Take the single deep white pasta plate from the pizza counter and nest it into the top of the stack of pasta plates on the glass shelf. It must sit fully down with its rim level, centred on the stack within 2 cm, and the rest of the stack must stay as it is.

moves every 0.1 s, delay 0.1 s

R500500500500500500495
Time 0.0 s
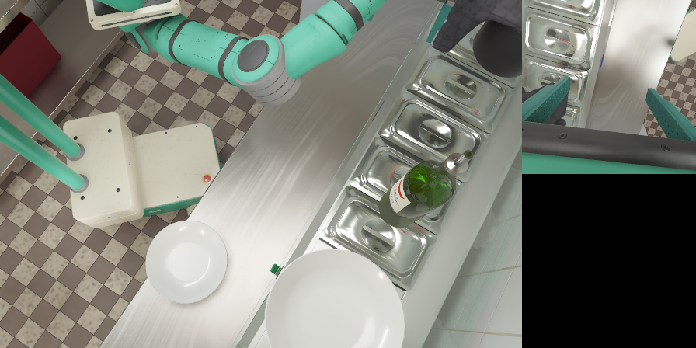C573 R576720403503600492410506544128e501686356

R493500498500500499500
R483500495499501498486
R471501490498501497500
R462502485498501495492e464497470
R457505478498502495500e455498466
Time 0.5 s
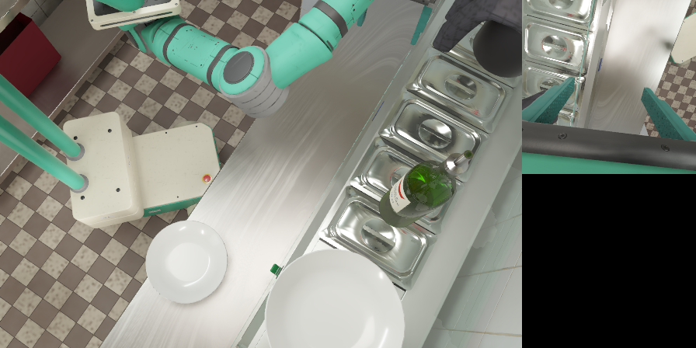C573 R566721400507599490411511545106e495685350

R456507473498502495495e453503466
R459510468498502495500e453509466
R462512463498501496497e453514468
R467515460498501497500e454518470
R470516459499501497497e455521473
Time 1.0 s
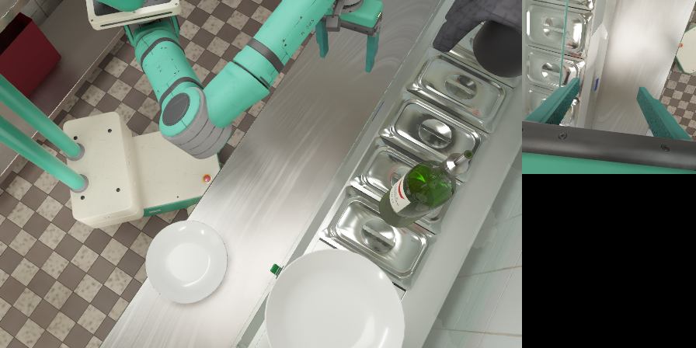C573 R544726383517597485414522547098e469688332

R472517458499501497500e454523476
R472517457498502497497e451521480
R472517457498502497500e447518484
R472518457498501497497e445518488
R472518457498501497500e444519491
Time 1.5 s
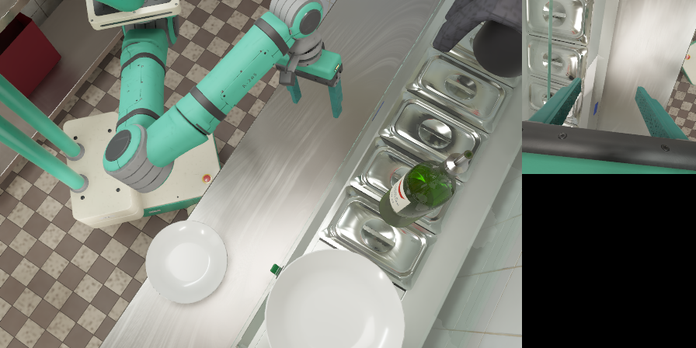C573 R526737357524595482418530548089e435702318

R472518458498501496496e443520495
R470519460498502496500e443521498
R469521461497502496497e446527500
R469522462497501496500e448534502
R468522463498501496496e449538506
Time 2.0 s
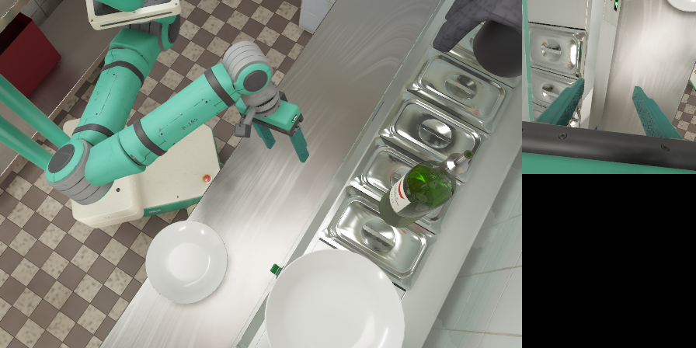C573 R511747337531593477421538548082e409713317

R467523466497502495500e449540510
R466524467497502495496e450542514
R465525469497501495500e451544519
R464526471497501495495e452546524
R462527474496502495500e453547529
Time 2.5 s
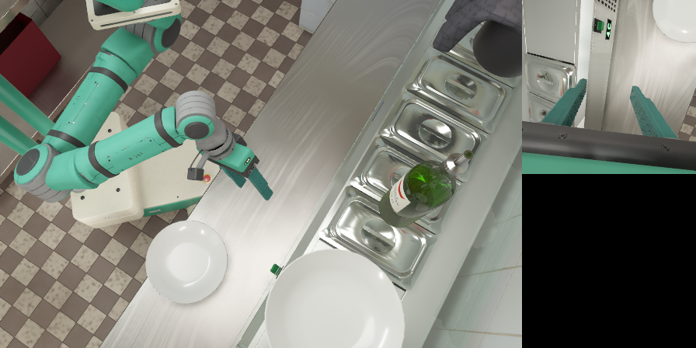C573 R492760318539588473426548548069e381737324

R462528476496502495495e456549534
R462529479496502495500e459550540
R461530482496501494496e462552546
R460531485496501494500e466553552
R460532488496502494495e472553556
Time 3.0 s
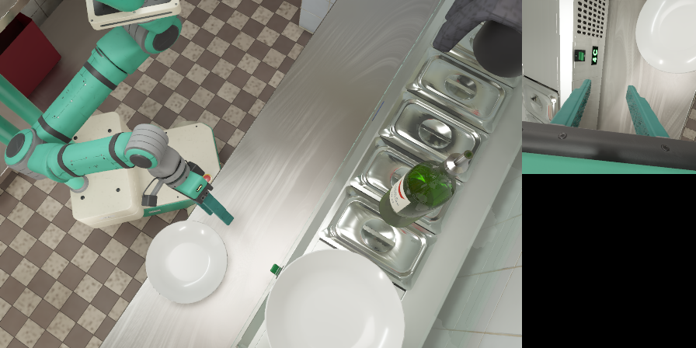C573 R471777306548581465434559546060e357765345

R466527492496502495500e483549550
R475519495497501497500e503551535
R481514497498501498500e524561523
R483514498499501498500e536565520
R483515498499501498495e540560521
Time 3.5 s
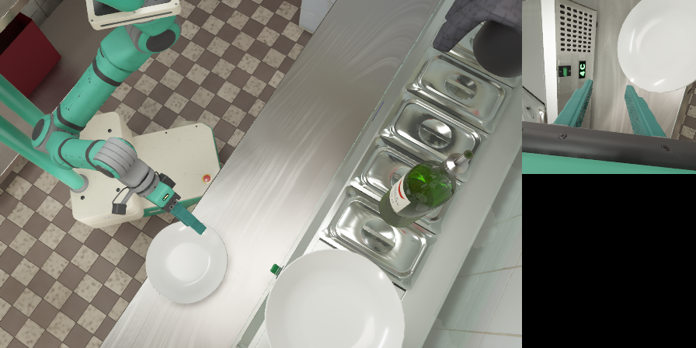C573 R455788303553574460440567543055e354796369

R480517499498501498500e545557525
R477519500498501497500e550554528
R476521501498502497495e550547529
R473524503497502497500e552542531
R469527505497501496500e554537533
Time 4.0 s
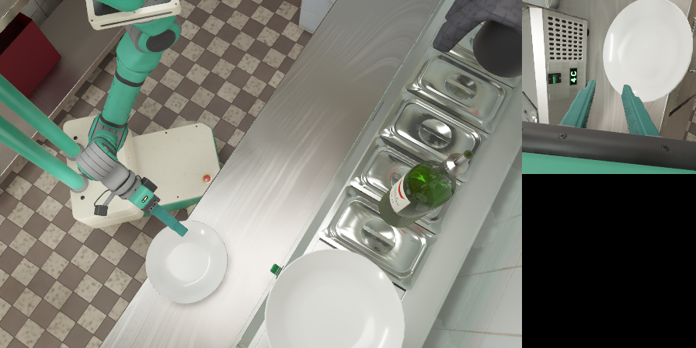C573 R441800303558568455446574541045e385832388

R466530507497501496495e553531533
R463532509496501495500e549524532
R464533512496501495496e542517529
R466530513497502496500e534512523
R471525512498502497500e525507515
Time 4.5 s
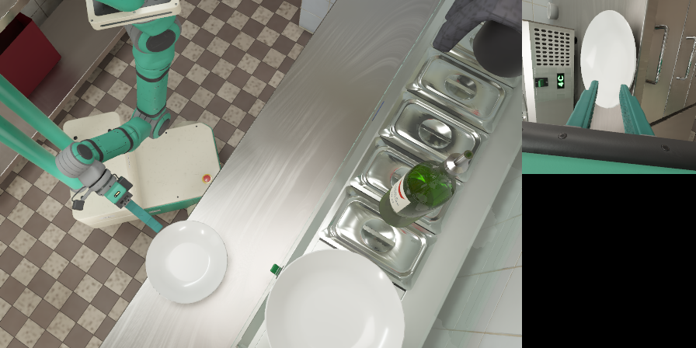C573 R423815308564558449454581536036e407843402

R480519509498500497500e516504510
R488511506499500498500e508502505
R494504503
R499501501501500501497
R500500500500500501497
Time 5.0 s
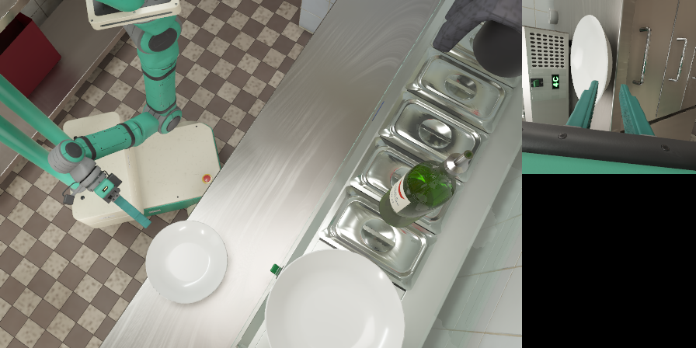C573 R415822312565554447458584534035e416846408

R500500500500500500500
R500500500
hold
hold
R505503494
R511507487500500500496
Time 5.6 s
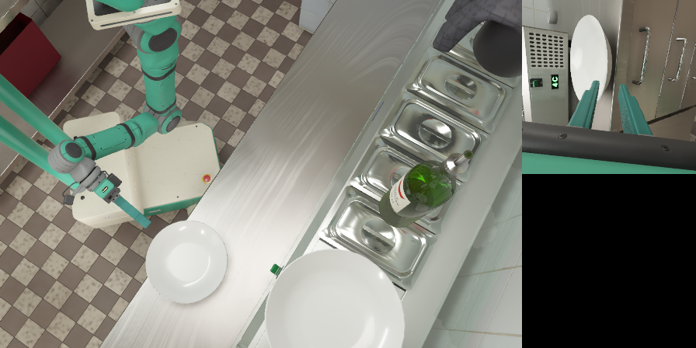C573 R415822312565554447458584534033e415846408

R515510483
R517512483500500500497e511501498
R517513485
R517513486
R513511489
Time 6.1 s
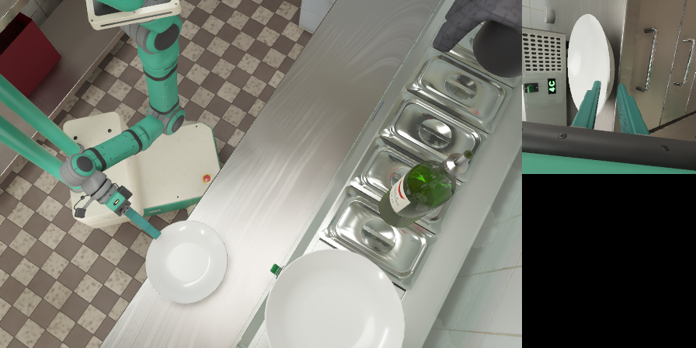C573 R423828303566554448458584534028e419846407

R510508492
R506504496
hold
hold
hold
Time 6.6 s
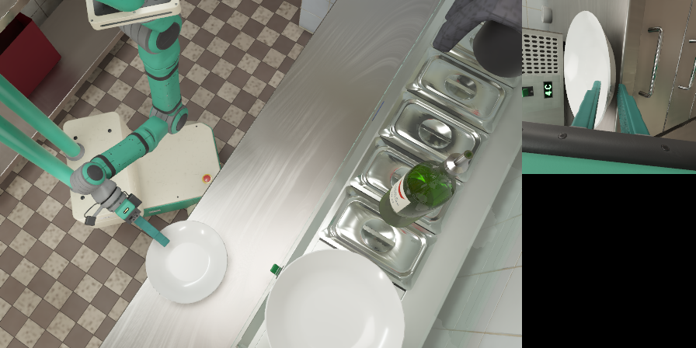C573 R428832300565554447458584534028e421846408

R501501498
R503502496500500500472
R503501497
hold
hold
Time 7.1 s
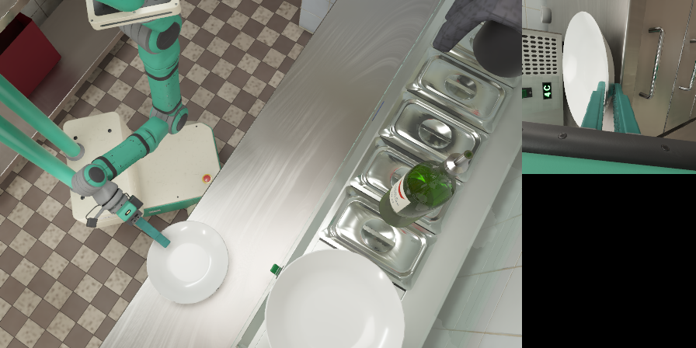C573 R428833299565555448458584535013e421846407

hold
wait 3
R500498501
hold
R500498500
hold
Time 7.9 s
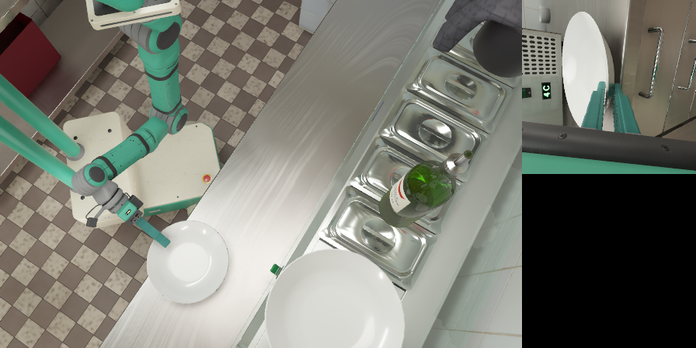C573 R428832299565556448457583535013e421846407

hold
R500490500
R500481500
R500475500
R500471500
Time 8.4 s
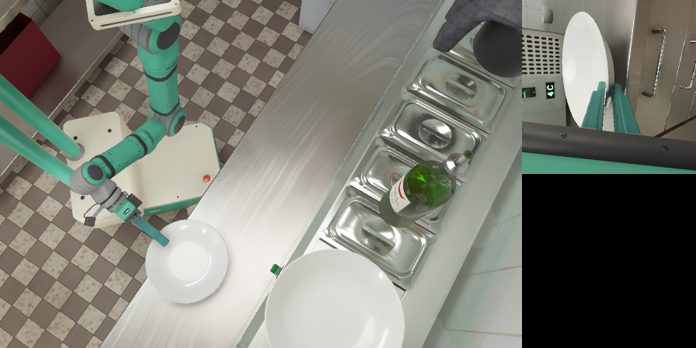C573 R428827299564556448457583535015e419846405

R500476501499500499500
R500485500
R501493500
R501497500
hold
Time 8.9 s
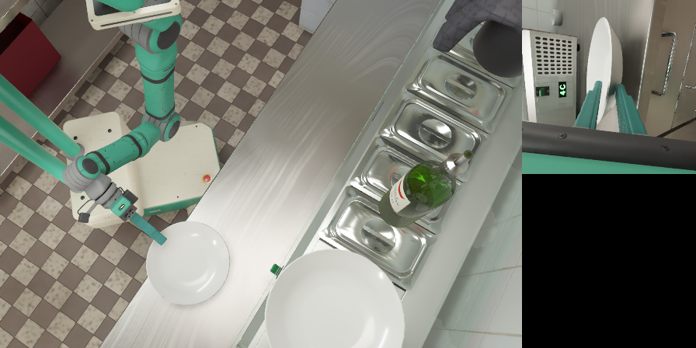C573 R428818299565555447458584535025e416845400

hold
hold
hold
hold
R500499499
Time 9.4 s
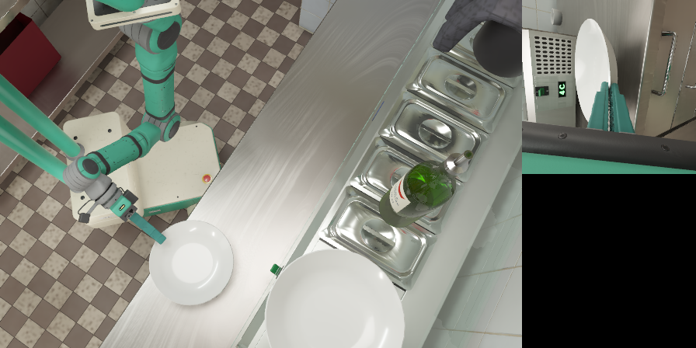C573 R429819299565555447457583535003e415845400

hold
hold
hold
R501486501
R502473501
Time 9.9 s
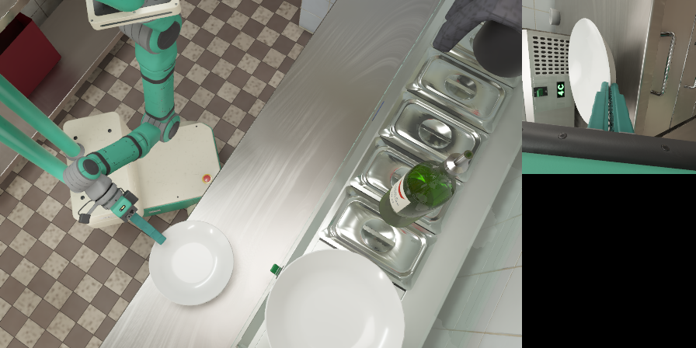C573 R428818299564556448456583535003e415844399

R502461501
R502451502499501497500
R502446502e473485470
R503444502
R502444502499500498500
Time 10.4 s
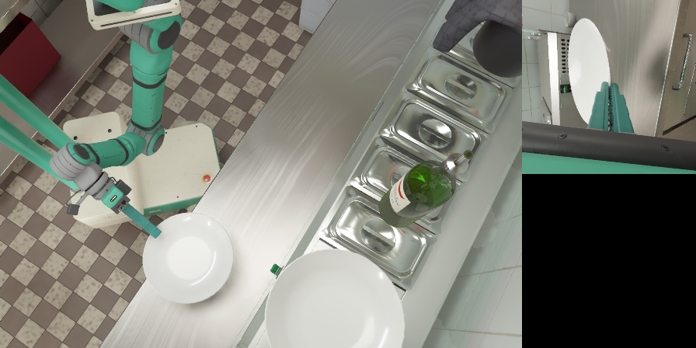C573 R430794300564556448457583536003e405839386

R503444502499500497500
R503444502e471470465
R503443502e468465467
R502443502499501497500e463460471
R503443502e455455479
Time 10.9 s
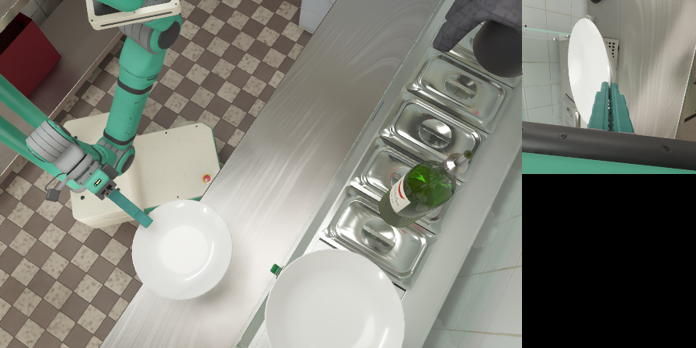C573 R431764301565556448458583537003e387821363

R502444502e456452482
R502444502e461449484
R502444502499501497500e465447486
R502444502e475448484
R503443503e485449482
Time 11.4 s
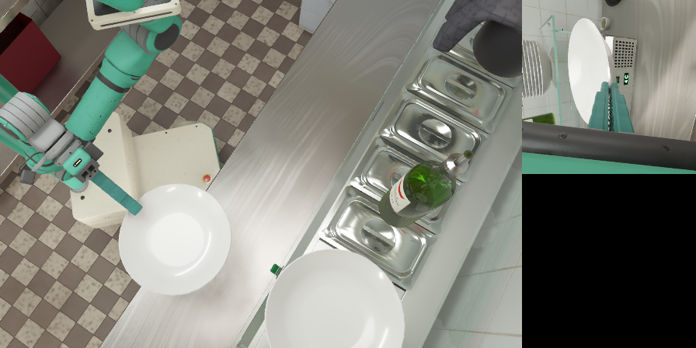C573 R432734303565556448460583538003e364790352

R503443502e491450482
R504444501498501497500e494450484
R508445499499501497500e498451485
R512445497e494447492
R517447494e493446497
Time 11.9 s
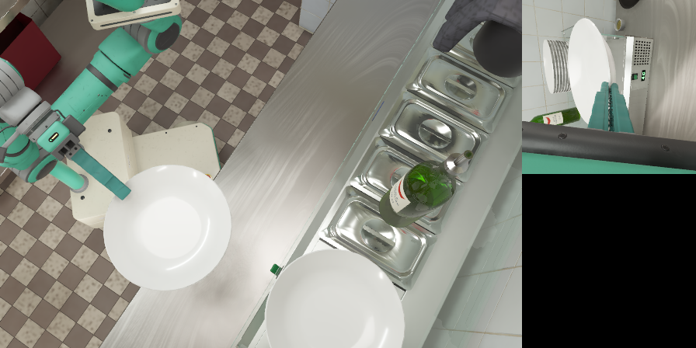C573 R435703303565555448461583539003e358759341

R524452491498502497500e503452493
R531457486e515459486
R537464482e522466483
R542472479499500498500e526473482
R545481477499501498500e529480482
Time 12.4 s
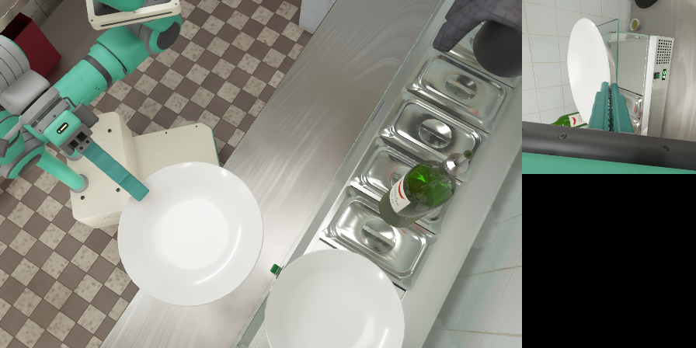C573 R452680296565555447462583540003e363731336

R547488475e530487482
R548494474e530493483
R548499474498501498500e530496484
R548501474e530498485
R548502475e531499486
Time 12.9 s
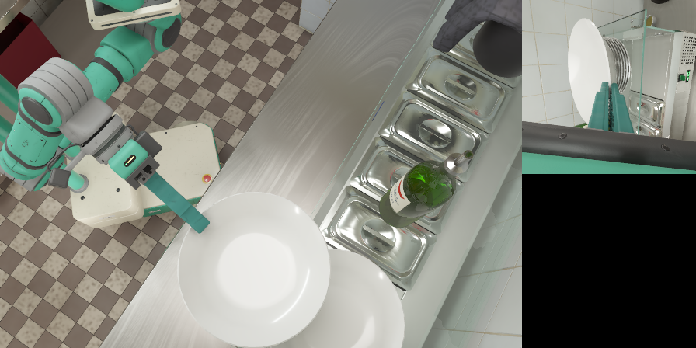C573 R478677281564555446463584541003e380720326

R547506474e531502486
R546510474e530505487
R543513476e527507489
R538514480e523509491
R528513485
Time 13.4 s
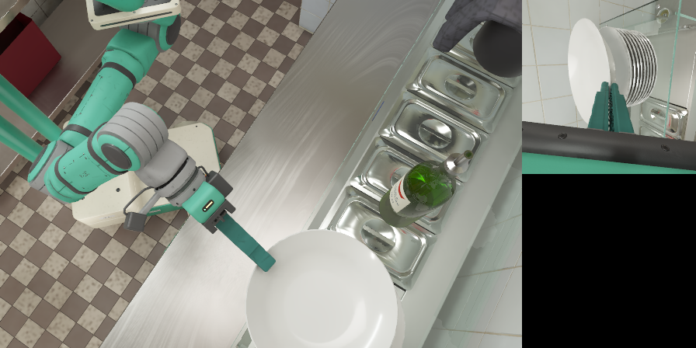C573 R503682267564555446463584541003e397719319

R518509490
R509504495
hold
R500499500499501498500
hold
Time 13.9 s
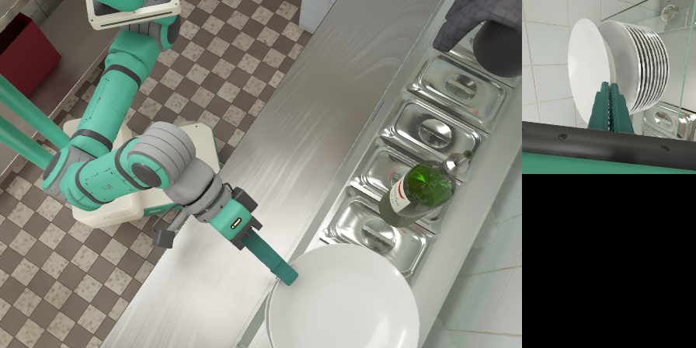C573 R510685264564554446463584541003e403721317

R500499501498500498500
hold
R500498500498500497500
hold
hold
